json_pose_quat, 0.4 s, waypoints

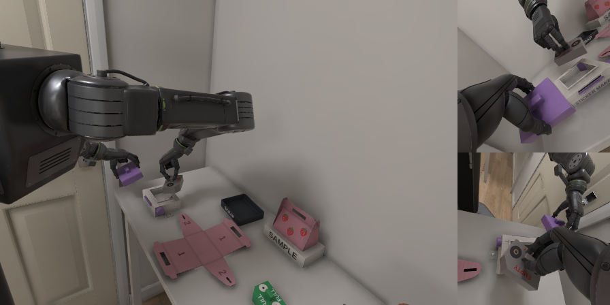R 482 -144 130, 3 -14 -99, -22 96 -14, 7, tips 12 27 105, 21 47 106, 5 47 106, -8 33 49, -18 33 45. L 484 38 114, 26 -23 -94, -72 60 -34, 69, tips 13 1 105, 20 -80 105, 5 -81 105, -9 -36 47, -19 -35 43. Base. Camera -305 -516 639, 89 19 -42, 25 -96 9
{"right": {"position": [0.482, -0.144, 0.130], "rotation": [0.008, -0.113, 0.991, -0.072], "gripper": 0.007, "thumb": [0.012, 0.027, 0.105], "index": [0.021, 0.047, 0.106], "middle": [0.005, 0.047, 0.106], "ring": [-0.008, 0.033, 0.049], "little": [-0.018, 0.033, 0.045]}, "left": {"position": [0.484, 0.038, 0.114], "rotation": [0.071, -0.417, 0.892, -0.160], "gripper": 0.069, "thumb": [0.013, 0.001, 0.105], "index": [0.020, -0.080, 0.105], "middle": [0.005, -0.081, 0.105], "ring": [-0.009, -0.036, 0.047], "little": [-0.019, -0.035, 0.043]}, "base": [0.000, 0.000, 0.000]}

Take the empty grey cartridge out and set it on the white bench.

{"right": {"position": [0.487, -0.186, 0.130], "rotation": [-0.021, 0.212, 0.973, -0.092], "gripper": 0.000, "thumb": [0.014, 0.043, 0.100], "index": [0.019, 0.039, 0.103], "middle": [0.004, 0.040, 0.102], "ring": [-0.008, 0.034, 0.048], "little": [-0.018, 0.034, 0.044]}, "left": {"position": [0.485, 0.038, 0.114], "gripper": 0.054, "thumb": [0.015, -0.041, 0.099], "index": [0.019, -0.058, 0.105], "middle": [0.004, -0.059, 0.102], "ring": [-0.009, -0.035, 0.047], "little": [-0.018, -0.035, 0.043]}, "base": [0.000, 0.000, -0.001]}
